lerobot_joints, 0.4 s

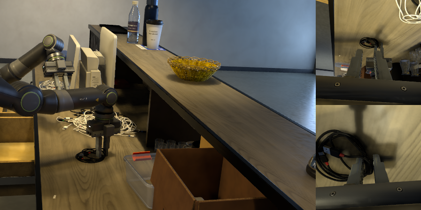R joints 66 -13 27 2 -90 93, 656 21 12, 0 -1 -100, 93 38 0, 16. L joints 31 39 103 80 -102 -41, 534 249 173, 17 -62 -77, 97 26 0, 20. Torso joints 676. Camera 406 -1380 600, 29 92 -27, 96 -27 9
{"right_j1.pos": 66.5, "right_j2.pos": -13.2, "right_j3.pos": 27.2, "right_j4.pos": 2.0, "right_j5.pos": -90.0, "right_j6.pos": 93.0, "right_grip.pos": 15, "left_j1.pos": 31.2, "left_j2.pos": 39.2, "left_j3.pos": 103.3, "left_j4.pos": 80.5, "left_j5.pos": -101.6, "left_j6.pos": -40.6, "left_grip.pos": 18, "t1.pos": 675.6}

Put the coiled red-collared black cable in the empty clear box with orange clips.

{"right_j1.pos": 66.2, "right_j2.pos": -13.3, "right_j3.pos": 27.8, "right_j4.pos": 1.8, "right_j5.pos": -90.1, "right_j6.pos": 93.0, "right_grip.pos": 9, "left_j1.pos": 31.2, "left_j2.pos": 39.2, "left_j3.pos": 103.2, "left_j4.pos": 80.5, "left_j5.pos": -101.6, "left_j6.pos": -40.6, "left_grip.pos": 18, "t1.pos": 675.6}
